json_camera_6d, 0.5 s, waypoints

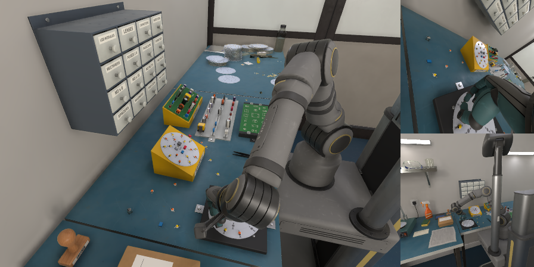R 32 196 514, -2 82 58, -26 -56 79, 0, tips 15 28 91, 16 44 92, 6 36 59. Base. Camera 488, 1 -82 -58
{"arm": {"position": [0.032, 0.196, 0.514], "rotation": [-0.964, 0.135, -0.229, -0.265, -0.559, 0.785], "gripper": 0.000, "thumb": [0.015, 0.028, 0.091], "index": [0.016, 0.044, 0.092], "middle": [0.006, 0.036, 0.059]}, "base": [0.000, 0.000, 0.000]}

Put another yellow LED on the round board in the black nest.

{"arm": {"position": [0.037, 0.199, 0.523], "rotation": [-0.970, 0.126, -0.206, -0.242, -0.562, 0.791], "gripper": 0.000, "thumb": [0.015, 0.031, 0.089], "index": [0.016, 0.042, 0.091], "middle": [0.005, 0.036, 0.060]}, "base": [0.000, 0.000, 0.000]}
